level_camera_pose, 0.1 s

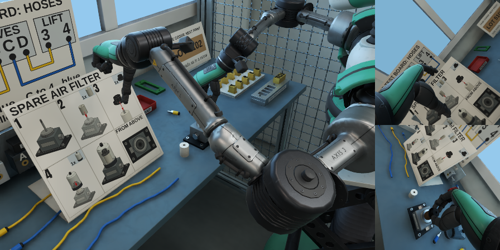R 43 511 845, -1 100 1, -100 -1 -1, 15, tips 15 32 123, 24 63 126, 6 61 124, -10 40 64, -21 39 58. L -173 337 682, -34 90 26, 47 40 -79, 96, tips 15 12 123, 24 -105 124, 6 -106 125, -10 -40 67, -22 -39 60. Base. Camera 627, -1 56 83, 100 1 0
R511628461499600501400499499015t500500500i500500500m500500500r500500500l500500500 L457584420466590526547540421096t500500500i500500500m500500500r500500500l500500500 B500500500

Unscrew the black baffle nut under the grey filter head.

R511628461500600500412500453000t502520493i498486495m500491496r500500497l501501497 Ll501500500
